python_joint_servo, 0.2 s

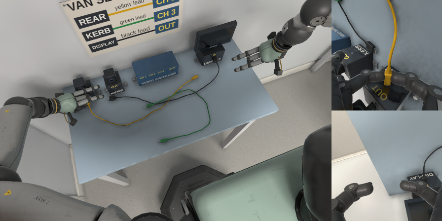R joints 117 64 -120 124 -74 -7 70, 487 -334 152, 25 -6 -97, 22 98 0, 41, tips 0 -30 128, 23 100 131, 0 28 131, -23 102 130. L joints 82 58 -109 64 -38 44 26, 626 377 43, 24 -65 -72, 0 74 -67, 6, tips 0 15 128, 23 -77 145, 0 -9 130, -23 -84 143. Torso joints 720. Base. Camera 138 181 824, 39 -12 -91, -35 -94 -3
right.servo_j([2.048, 1.114, -2.090, 2.163, -1.297, -0.127, 1.230])
right.gripper.move(0.041)
right.move_thumb(0.000, -0.030, 0.128)
right.move_index(0.023, 0.100, 0.131)
right.move_middle(0.000, 0.028, 0.131)
right.move_ring(-0.023, 0.102, 0.130)
left.servo_j([1.429, 1.017, -1.898, 1.118, -0.660, 0.769, 0.456])
left.gripper.move(0.006)
left.move_thumb(0.000, 0.015, 0.128)
left.move_index(0.023, -0.077, 0.145)
left.move_middle(0.000, -0.009, 0.130)
left.move_ring(-0.023, -0.084, 0.143)
torso.move(0.720)
base.move(0.000, 0.000, 0.000)

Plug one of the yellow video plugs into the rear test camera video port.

right.servo_j([2.046, 1.111, -2.091, 2.159, -1.295, -0.126, 1.229])
right.move_thumb(0.000, -0.030, 0.129)
right.move_index(0.023, 0.103, 0.129)
left.servo_j([1.428, 0.984, -1.901, 1.068, -0.659, 0.785, 0.455])
left.gripper.move(0.000)
left.move_thumb(0.000, -0.001, 0.117)
left.move_middle(0.000, 0.017, 0.109)
left.move_ring(-0.023, -0.088, 0.140)
